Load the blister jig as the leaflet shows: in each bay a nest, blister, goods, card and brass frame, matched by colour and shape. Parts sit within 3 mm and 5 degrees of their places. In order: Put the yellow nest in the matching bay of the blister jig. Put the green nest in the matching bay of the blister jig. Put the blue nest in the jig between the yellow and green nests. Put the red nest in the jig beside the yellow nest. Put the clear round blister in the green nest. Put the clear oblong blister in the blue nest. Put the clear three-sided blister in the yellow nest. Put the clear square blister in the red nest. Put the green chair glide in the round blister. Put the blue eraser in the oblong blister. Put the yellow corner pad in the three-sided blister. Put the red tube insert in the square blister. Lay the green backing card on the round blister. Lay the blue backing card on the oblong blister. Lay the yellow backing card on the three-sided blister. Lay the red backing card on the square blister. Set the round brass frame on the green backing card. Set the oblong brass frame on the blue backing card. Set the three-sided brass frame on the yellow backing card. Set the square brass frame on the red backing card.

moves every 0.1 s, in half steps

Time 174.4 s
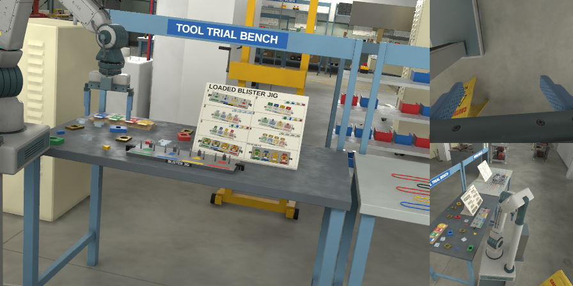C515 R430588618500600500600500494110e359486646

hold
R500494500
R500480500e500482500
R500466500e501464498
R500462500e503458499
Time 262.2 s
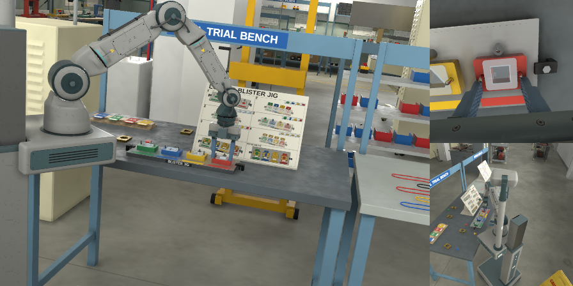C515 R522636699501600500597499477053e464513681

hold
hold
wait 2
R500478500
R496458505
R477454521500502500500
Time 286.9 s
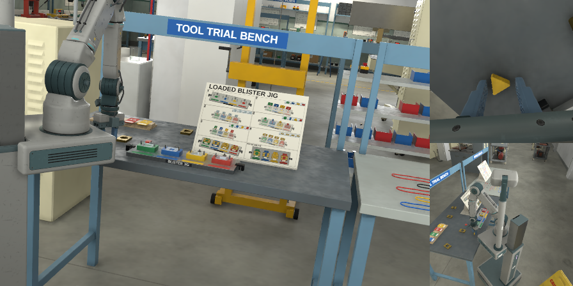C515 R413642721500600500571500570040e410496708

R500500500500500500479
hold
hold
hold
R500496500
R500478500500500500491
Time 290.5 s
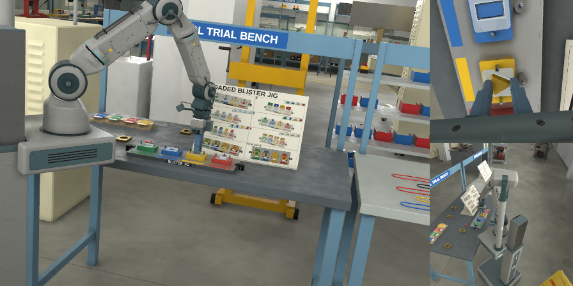C515 R499635709500600500525500597025e461506671

R500508500
hold
hold
hold
R500500500500500500510
R500500500500500500505
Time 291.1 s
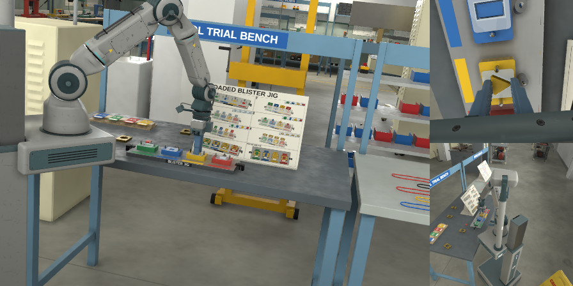C515 R499636709500600500525500597035e461506672

hold
hold
hold
hold
R500478500
R494458504
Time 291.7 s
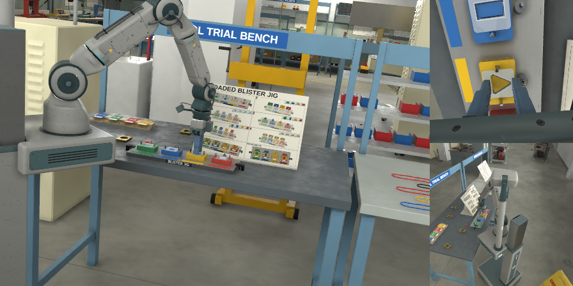C515 R499634709500600500525500597030e460506671

R474454522
R450466543500498500506
R426478566
R408486581500498500500
R401492587
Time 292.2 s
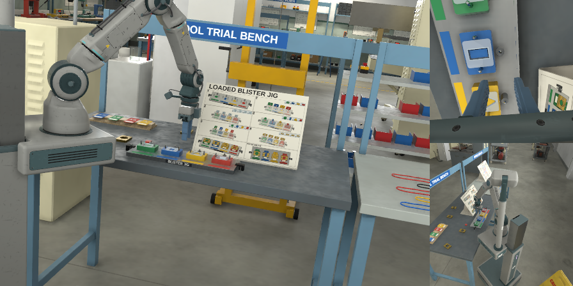C515 R484626722500600500524500597036e451499677

R399496588499498502500
R401502589499496502500
R401510587500496500500e455506569
R405520582
R414530575500498500500
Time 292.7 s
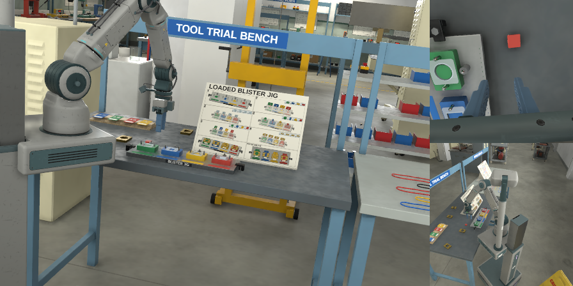C515 R457627745500600500521500598036e439499695

R442538551
R469540527
R488524510
hold
R501500498
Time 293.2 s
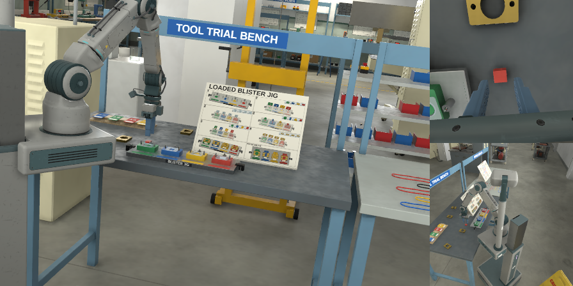C515 R449635753500600500521500598036e436504704

hold
hold
hold
R500516500500498500500
R498532499
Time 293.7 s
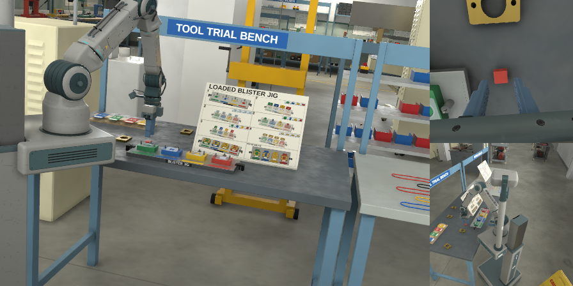C515 R449637753500600500520500598036e437505704

R498538499500498500500
R498530499
R498518499
hold
R500500500
hold
R500500500500500500479
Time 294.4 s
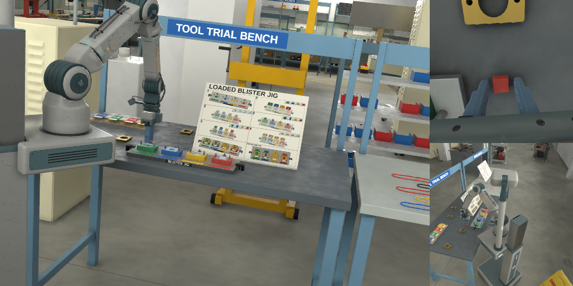C515 R449642753500600500519500598036e438509707

hold
hold
hold
R500496500
R500478500500500500491
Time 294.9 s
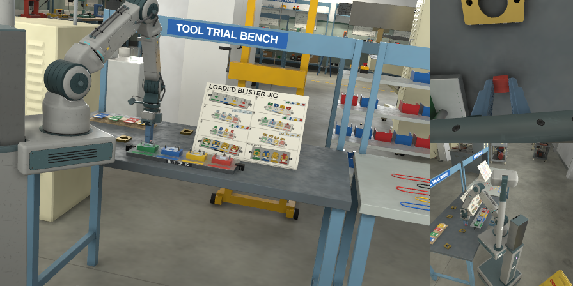C515 R449642753500600500519500598021e438509707

R503456497
R512438492
R526432482
R554440465
R580454447
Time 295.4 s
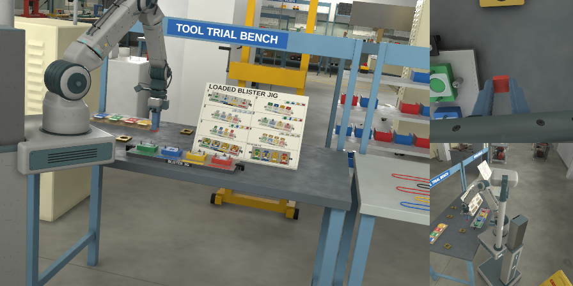C515 R457626747500600500519500598021e438500696

R597468436500502500500
R602480432
R603488430500502500500
R603494430
R603498430500502500500
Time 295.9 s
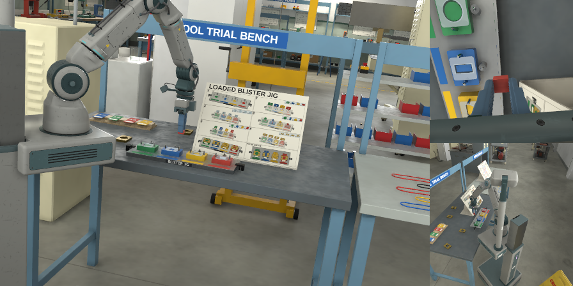C515 R484622729500600500521500598021e449499681

R605500430e539516459
R605502430
R603504430500502500500
R603508430
R598514432501502498500
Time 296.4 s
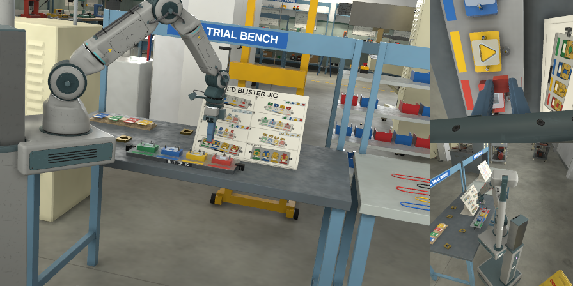C515 R512623710499600500522500598021e461505669

R580520445
R558526460
R532534478
R511536493
R502524501
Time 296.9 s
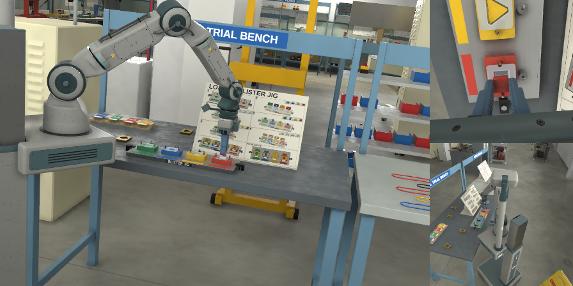C515 R523631703500600500522500597021e469513665

hold
hold
hold
R500502500500502500500
R499504502500504500500
R499508502
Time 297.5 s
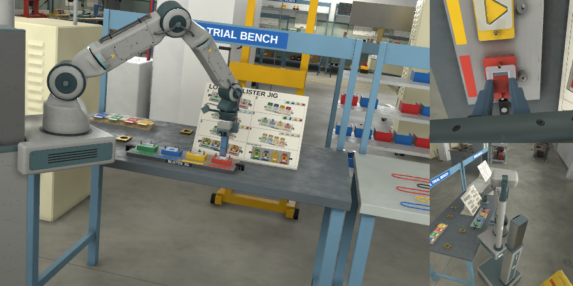C515 R523632703500600500524500597021e469514665

R500510500
R500512500
R500512500
R500510500
R498508499
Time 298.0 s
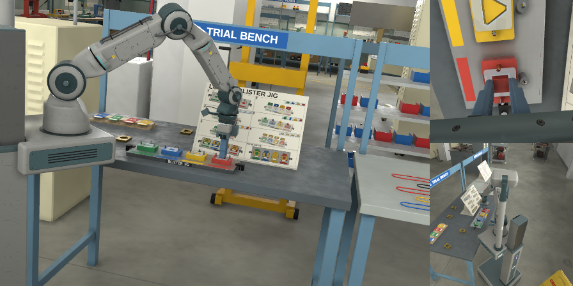C515 R523635703500600500524500597021e470516666

hold
hold
R500500500
hold
R500500500500500500510
R500500500500500500505
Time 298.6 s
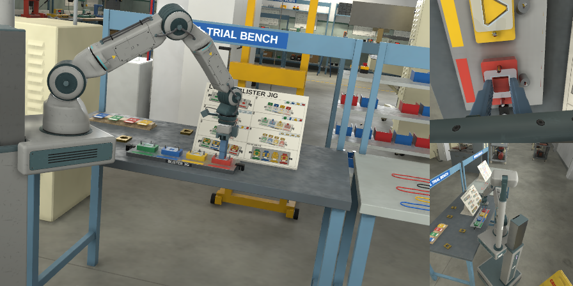C515 R523636703500600500524500597031e470516666

hold
hold
hold
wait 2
R500480500
R495460502
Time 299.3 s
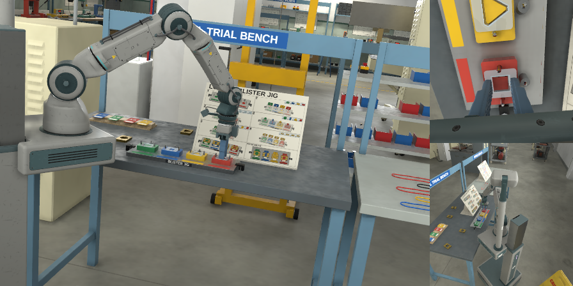C515 R523634703500600500524500597026e470515666

R475456516500502500500
R452466531500506500530
R425478551500512500500
R405486560500520500500
R394490567499526502500
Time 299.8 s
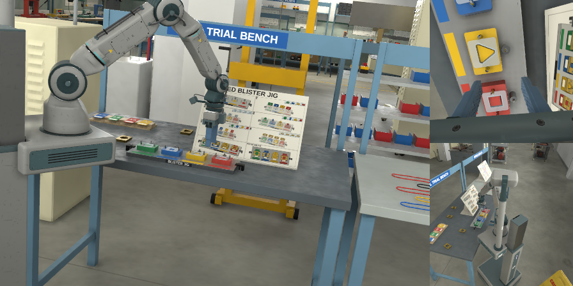C515 R507626713501600500533499594056e460505671

R392494566499530502500
R392498566499534502500
R391498568500536500500
R394498571500536500500
R396500572499536502500e438488564
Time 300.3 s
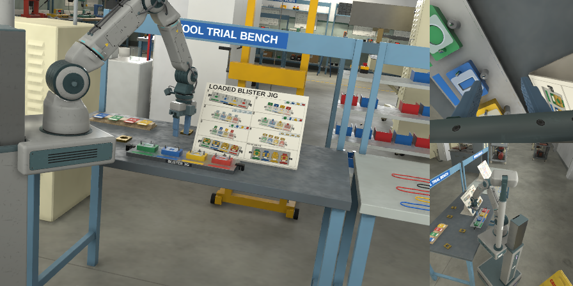C515 R479625731501600500560499580056e445498686

R397502575499538502500e436494563
R400500580500538500500
R403500581500536500500
R406500585500536500500
R408502587499536502500
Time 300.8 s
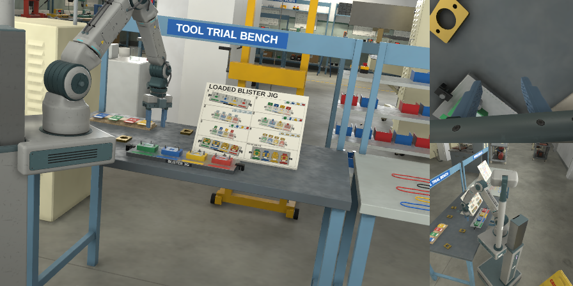C515 R452625752500600500584500554056e428498702

R411500590499538502500
R414500592500538500500
R417502595500536500500
R420502598500536500500
R426502600500536500500
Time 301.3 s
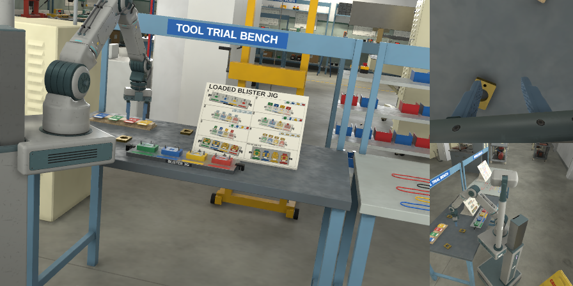C515 R429626778500600499597500522056e413506717

R427502603500536500500
R427502603502536501500
R427504603502536501500
R430508602500534500500
R434512597500528500500
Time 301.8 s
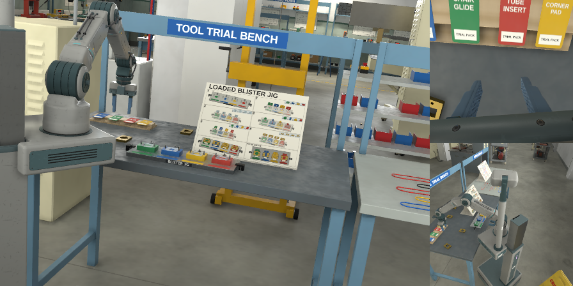C515 R410627806500600499599500489056e400523732

R439518588502520501500
R456520565503514499500
R475522540503508499500
R489514519502504501500
hold
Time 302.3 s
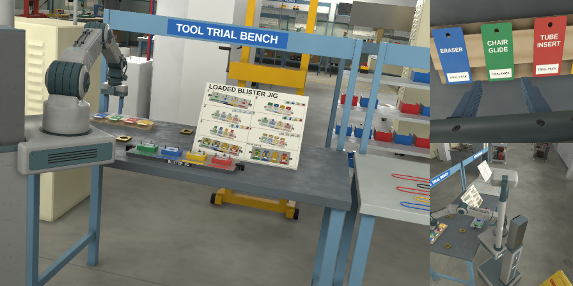C515 R399632821500600500597500477056e394540739

hold
hold
hold
hold
R502500501
hold
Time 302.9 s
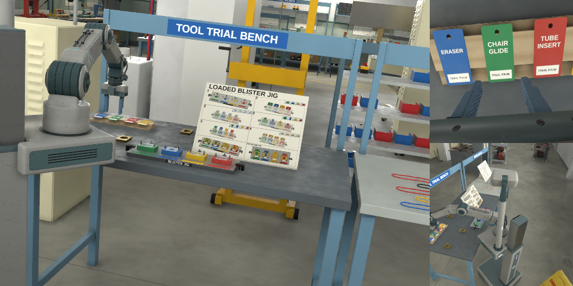C515 R399632821500600500597500477056e394540739

R503500499
hold
hold
hold
R498520499
R497540497
